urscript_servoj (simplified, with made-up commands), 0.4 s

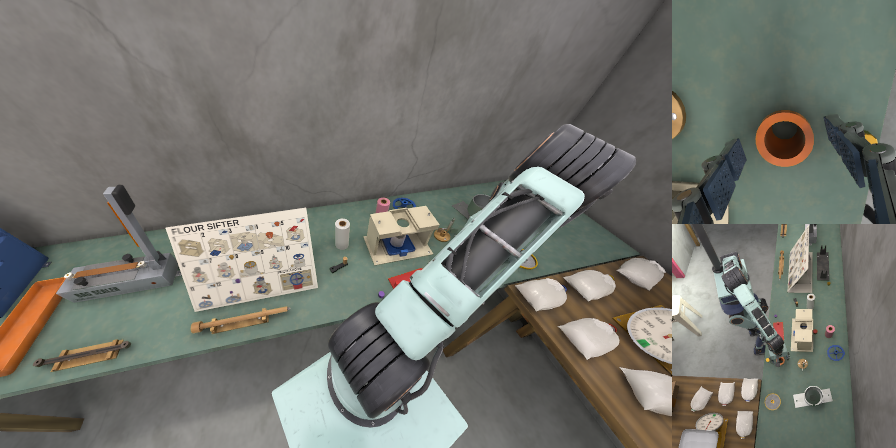R joints 88 53 15 85 -17 45 23, 148 -558 50, 0 0 -100, -100 -1 0, 81. Torso joints 371. Base. Camera -12 93 727, 59 -36 -73, -52 -85 0
servoj([1.5340, 0.9248, 0.2611, 1.4771, -0.3009, 0.7783, 0.4083])
rq_move(105)
set_torso([0.371])
set_base([0.000, 0.000, 0.0000])

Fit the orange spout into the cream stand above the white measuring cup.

servoj([1.5341, 0.9245, 0.2608, 1.4780, -0.3010, 0.7775, 0.4081])
rq_move(174)
